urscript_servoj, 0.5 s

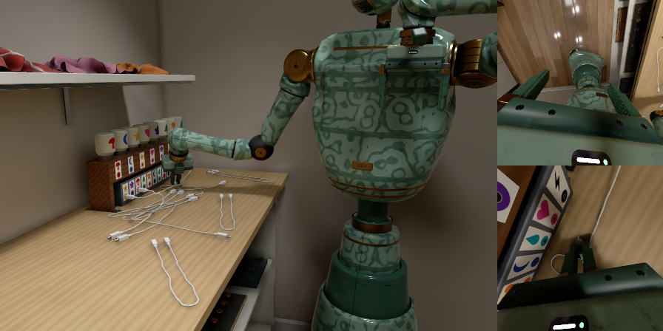R joints 4 23 57 82 20 -107 98, 161 -719 19, -27 -42 -87, -84 54 0, 11. L joints 117 42 -87 133 -102 112 -125, 295 141 359, 0 0 -100, 0 -100 0, 110. Torso joints 407. Base. Camera 1195 317 412, -81 -54 -22, -56 83 0
servoj([0.0747, 0.4095, 0.9920, 1.4258, 0.3493, -1.8753, 1.7174]) # right
rq_move(230) # right
servoj([2.0416, 0.7344, -1.5181, 2.3204, -1.7723, 1.9529, -2.1765]) # left
rq_move(0) # left
set_torso([0.407])
set_base([0.000, 0.000, 0.0000])

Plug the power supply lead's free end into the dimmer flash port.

servoj([0.0262, 0.4013, 1.0496, 1.5608, 0.4501, -1.9328, 1.5699]) # right
rq_move(255) # right
servoj([2.0417, 0.7341, -1.5176, 2.3210, -1.7720, 1.9530, -2.1755]) # left
set_base([0.000, 0.000, 0.0004])
